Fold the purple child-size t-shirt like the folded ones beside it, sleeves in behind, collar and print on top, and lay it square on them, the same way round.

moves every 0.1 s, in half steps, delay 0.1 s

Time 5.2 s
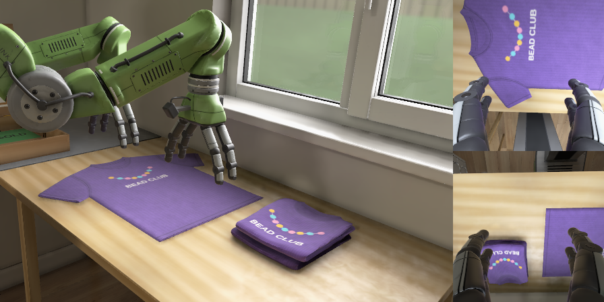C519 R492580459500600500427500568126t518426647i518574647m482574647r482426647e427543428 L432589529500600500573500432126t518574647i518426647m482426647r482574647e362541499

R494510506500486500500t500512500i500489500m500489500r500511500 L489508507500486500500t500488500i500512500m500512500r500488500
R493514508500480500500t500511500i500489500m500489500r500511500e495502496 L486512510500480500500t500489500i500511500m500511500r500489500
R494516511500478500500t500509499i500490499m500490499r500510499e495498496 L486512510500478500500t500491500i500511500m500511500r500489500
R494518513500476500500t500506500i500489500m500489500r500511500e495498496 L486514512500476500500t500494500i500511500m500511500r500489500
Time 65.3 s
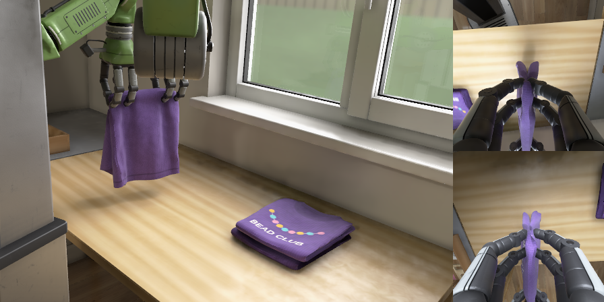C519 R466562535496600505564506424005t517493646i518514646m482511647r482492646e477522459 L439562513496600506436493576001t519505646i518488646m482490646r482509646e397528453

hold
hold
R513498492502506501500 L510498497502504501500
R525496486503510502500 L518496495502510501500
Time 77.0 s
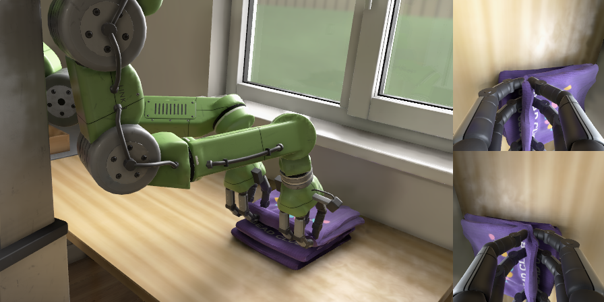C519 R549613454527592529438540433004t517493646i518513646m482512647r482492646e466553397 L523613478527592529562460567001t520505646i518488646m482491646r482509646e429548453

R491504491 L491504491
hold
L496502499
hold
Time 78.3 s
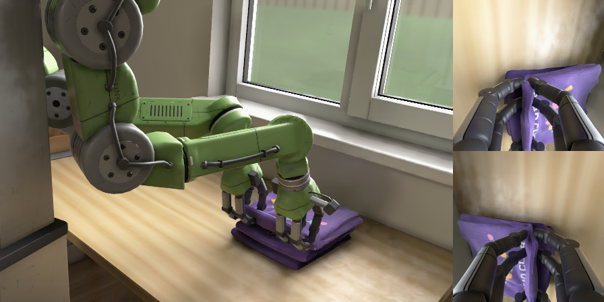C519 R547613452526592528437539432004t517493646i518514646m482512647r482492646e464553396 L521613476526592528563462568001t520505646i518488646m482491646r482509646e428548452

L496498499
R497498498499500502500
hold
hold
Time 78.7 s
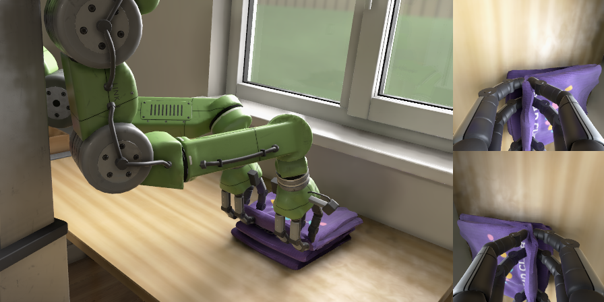C519 R547613451526593528437538432004t517493646i518513646m482512647r482492646e464553396 L521613475525593528563462568001t520505646i518488646m482491646r482509646e428548452

hold
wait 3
R497500498499500502500t501528482i500461475m500458471r500539472 L495500497499500502500t498472482i500539474m500540472r500461473
R493498495496500502500t501515490i500474485m500472483r500524484 L495498494496500502500t498486490i500526485m500526484r500475484
R492498494496500502500t501491499i500500498m500500497r500496498 L493498493496500502500t498511499i500499498m500497498r500503498
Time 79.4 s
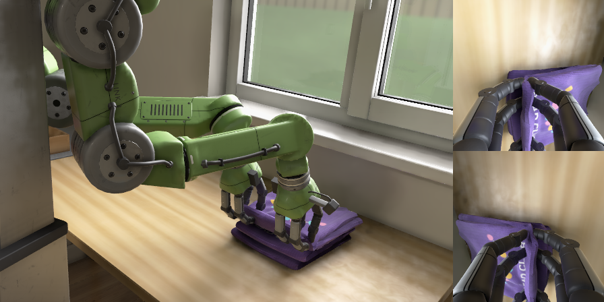C519 R547613451525593527437537432004t517493646i518514646m482512647r482492646e464553396 L520613475525593527563463568001t520505646i518488646m482491646r482509646e428548452

R492498494498500503500t501476501i500518501m500520500r500476501 L492498494496500502500t499526501i500481501m500478501r500522501
R493496493498500503500t501474501i500522501m500523500r500474501 L492498494497502505500t499528501i500476502m500475501r500525501
R493496493496500502500t500481501i500520502m500521501r500476501 L493496493497502505500t500520501i500479502m500478501r500523501
R492496494496500502500t500494500i500508500m500509500r500491500 L493496493496500502500t500506500i500491500m500491500r500509500
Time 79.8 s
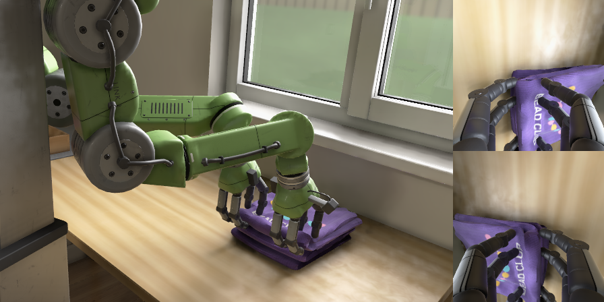C519 R545613450523594525436534431045t519469646i518529646m482529646r482471647e464552396 L519613474523594525565467569044t518531646i518471646m482471647r482529646e428548452

R492498494498500503500m500502500r500499500 L492496494496500502500i500498500m500499500r500501500
R492498494497500505500t500502500i500499500m500499500 L493496495496500502500i500501500
R493498493495500504500 L495496494498500503500t500499500
R493496495496500502500 L493498493498500503500
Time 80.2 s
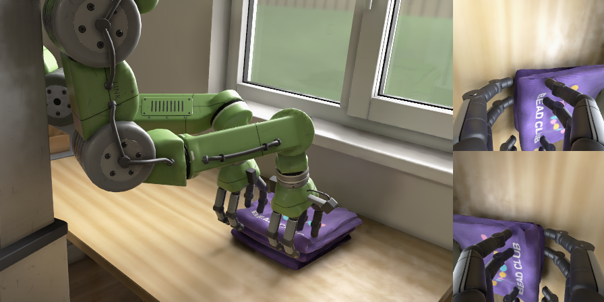C519 R544612448520595522435530430051t518466646i518534646m482534646r482466647e464552396 L518612473521595522565470570051t518534646i518467646m482467647r482533646e428548452

R493496495496500502500m500499500 L493498493495500504500
R492496494496500502500 L492498494
R493498493498500503500 L492496494498500503500
R493498493498500503500 L492498494498500503500
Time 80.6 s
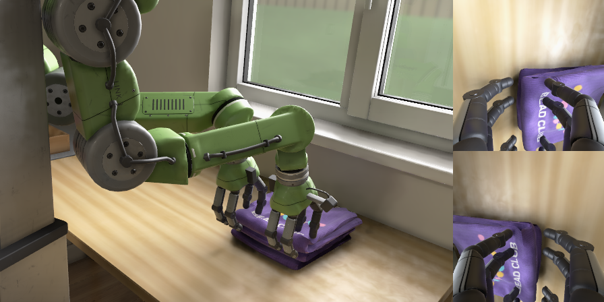C519 R543612447519596520435527429050t518467646i518533647m482533646r482467647e465552396 L517612471519596520566473570050t518533646i518467646m482467647r482533646e429547452

R492496494495500504500 L492498494495500504500
R492496494495500504500 L492498494
R493498495 L493496495498500503500
R495498497499500502500 L495498497
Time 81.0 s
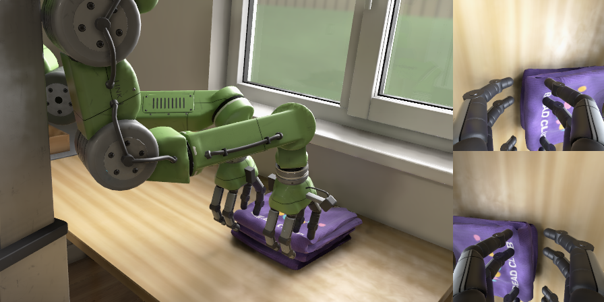C519 R542612446516597517434523429050t518467646i518533647m482533646r482467647e465552397 L516612470516597517566476571050t518533646i518467646m482467647r482533646e429547453

R497498498 L497498498
hold
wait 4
L500500500
hold
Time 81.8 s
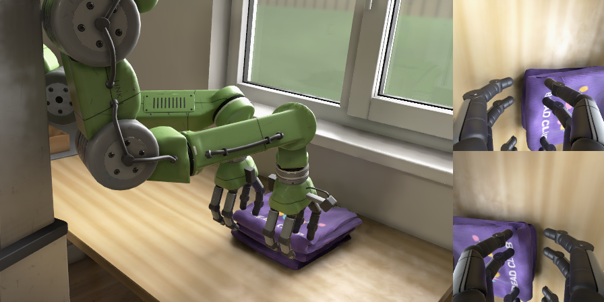C519 R542612446515597517434523428050t518467646i518533647m482533646r482467647e465552397 L515612470515597517566477571050t518533646i518467646m482467647r482533646e429547452

hold
hold
R497490498 L496488499
R495480497 L494480498
R495472497 L493472495
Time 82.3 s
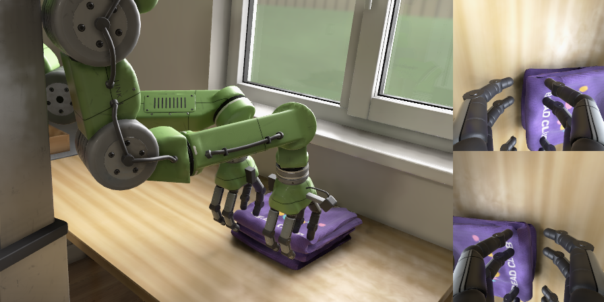C519 R542611445515597517434523428050t518467646i518533647m482533646r482467647e465552397 L516611470515597517566477571050t518533646i518467646m482467647r482533646e429547452

R493468495e498500499 L493470495
R495466494e497502500 L495466497
R495468494e497500500 L492468497
R496472495 L493470495
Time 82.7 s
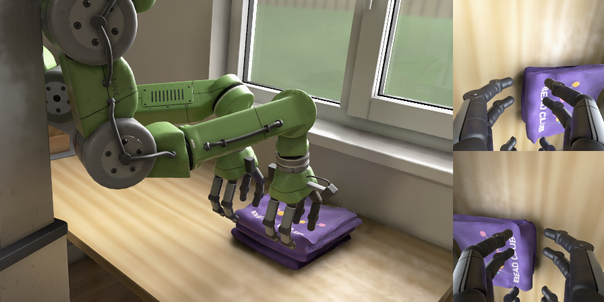C519 R541605445515597517434523428050t518467646i518533647m482533646r482467647e464551396 L515605469515597517566477571050t518533646i518467646m482467647r482533646e428546452

R498476496 L494476498
R497486498 L496486499
hold
hold
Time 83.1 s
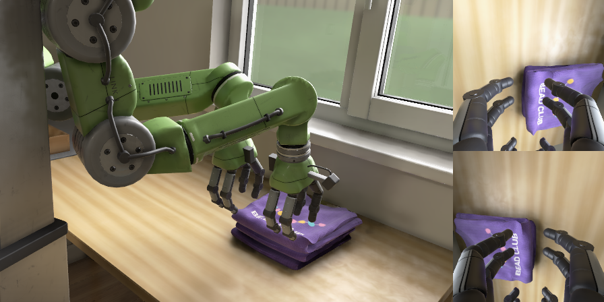C519 R541600444515597517434523428050t518467646i518533647m482533646r482467647e464551397 L514600469515597517566477571050t518533646i518467646m482467647r482533646e428545452

hold
R498492496t500494500i500506500m500506500r500495500e502506501 L494494498497500500500t500506500i500494500m500494500r500506500
R496486492497500500500t500488500i500511500m500511500r500489500e503506502 L490486498t500511500i500488500m500489500r500511500
R495480489t500484500i500516500m500516500r500484500e503504502 L487480498499500502500t500516500i500484500m500484500r500516500
R495478489499500502500t500483500i500518500m500518500r500482500e502502504 L485478497499500502500t500517500i500482500m500482500r500518500
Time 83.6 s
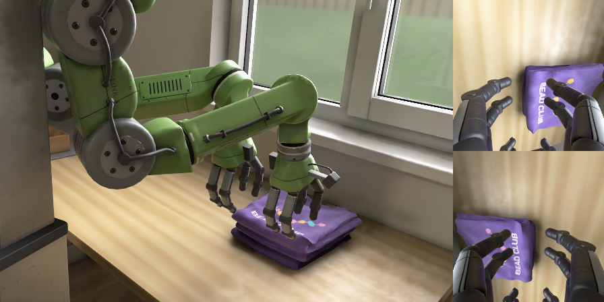C519 R541599443515598516434522428061t518461647i518538647m482538647r482462647e464551397 L513599468515598516566478571061t518539647i518462647m482462647r482538646e427545452

R496478485498500503500t500483500i500518500m500518500r500482500e503500507 L482478497498500503500t500517500i500482500m500482500r500518500
R497474480496500502500t500486500i500518500m500518500r500482500e503500507 L478476497498500503500t500514500i500482500m500482499r500518500
R494474477496500502500t500482500i500518500m500518500r500482500e503502507 L474474499498500503500t500518500i500482500m500482500r500518500
R494474474497500505500t500487500i500514499m500514499r500486499e503504510 L468474500495500504500i500487499m500486499r500514499
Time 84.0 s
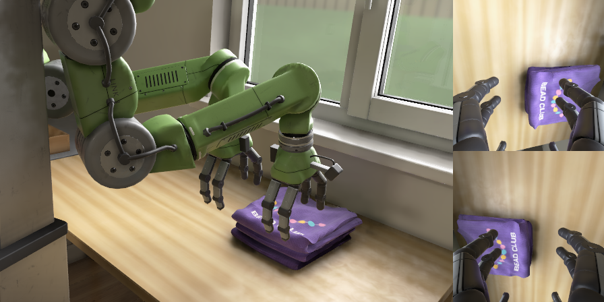C519 R540595440514598515434520428105t518440647i518560647m482560647r482440647e465551398 L510595468513598515567480572105t518560647i518439647m482440647r482560647e425544452

R496472471497500505500e505504511 L464472499r500507500
R497470466496500502500t500498500i500502500m500502500r500498500e503502510 L458472500498500503500t500502500i500498500m500498500
R496472463496500502500e500502510 L454474499497500505500
R496472461495500504500 L453472501497500505500
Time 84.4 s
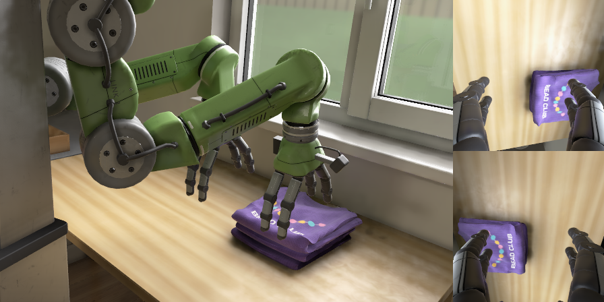C519 R540589434511599512433517428126t519426647i518574646m482574646r482426646e465552400 L503589468512599512567483572126t518574647i518427646m482426646r482574647e421543452

R497474459495500504500 L449474503497500505500
R497476456495500504500 L446474504498500503500
R498476454 L444476503498500503500
R496476453496500502500 L446478504497500505500
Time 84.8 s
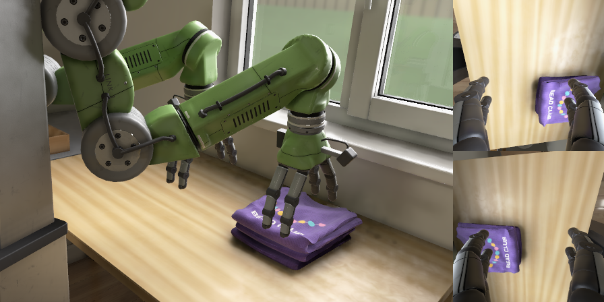C519 R539584425509599510433513427126t519426647i518574647m482574647r482426647e464550402 L493584468509599510568487572126t518574647i518426647m482426647r482574647e413542452

R497478456496500502500 L448480505
R497482459496500502500 L449482503498500503500
R499484463496500502500 L453486504498500503500
R500488468 L462488502
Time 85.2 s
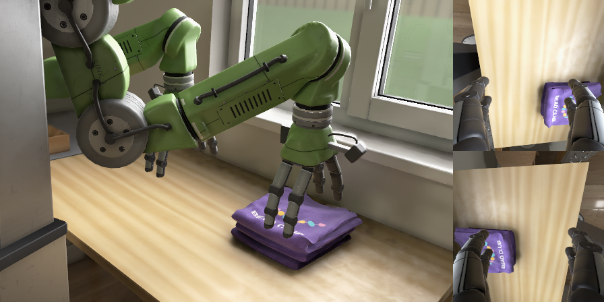C519 R539579416507599508433511427126t519426647i518574647m482574647r482426647e463546405 L482579469507599508568489573126t518574647i518426647m482426647r482574647e405540452

R499492480 L477492501
R499498492499500502500 L490498500499498502500
hold
L500500500
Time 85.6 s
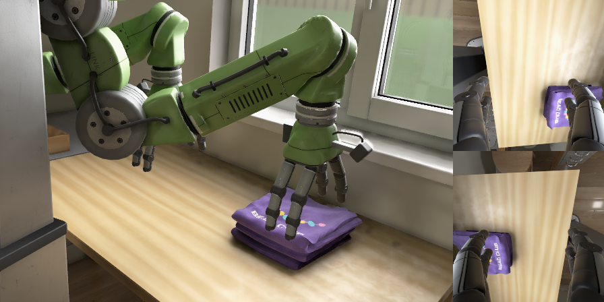C519 R539578412506600507432509427126t519426647i518574647m482574647r482426647e464544406 L476578470506600507568491573126t518574647i518426647m482426647r482574647e401539451

R499498502
hold
hold
hold
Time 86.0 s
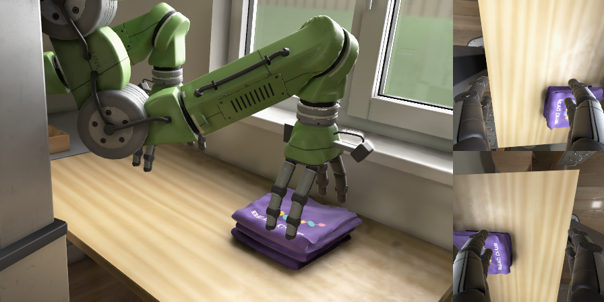C519 R539578412506600507433509427126t519426647i518574647m482574647r482426647e464544406 L477578470506600506568491573126t518574647i518426647m482426647r482574647e401539451

hold
hold
hold
hold
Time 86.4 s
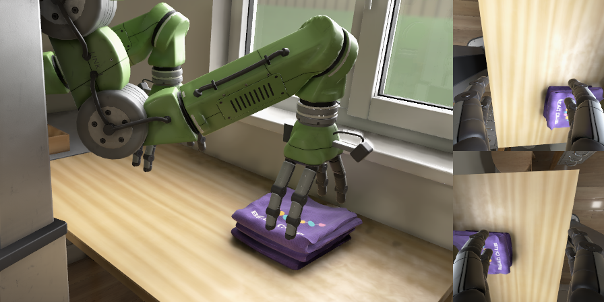C519 R539578412506600507433509427126t519426647i518574647m482574647r482426647e464544406 L477578470506600506568491573126t518574647i518426647m482426647r482574647e401539451

hold
hold
hold
hold
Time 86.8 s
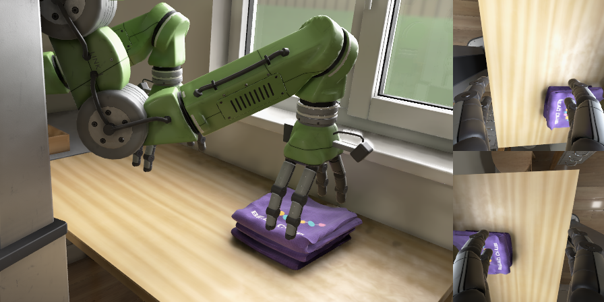C519 R539578412506600507433509427126t519426647i518574647m482574647r482426647e464544406 L477578470506600506568491573126t518574647i518426647m482426647r482574647e401539451

done
